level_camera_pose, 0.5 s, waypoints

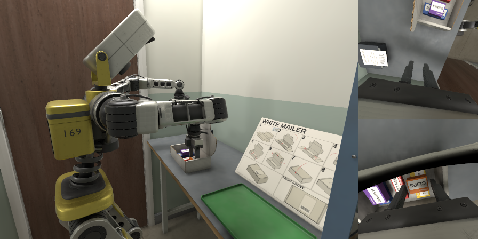R 74 411 859, 1 100 0, 36 0 -93, 60. L -1 243 1140, 1 100 0, -93 1 -37, 25. Base. Camera 455, 0 23 97, 100 1 0
R518603465501600500536500407060 L500561535501600500407501463025 B500500500

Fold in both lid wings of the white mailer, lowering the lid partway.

R520584456499600500530500405050
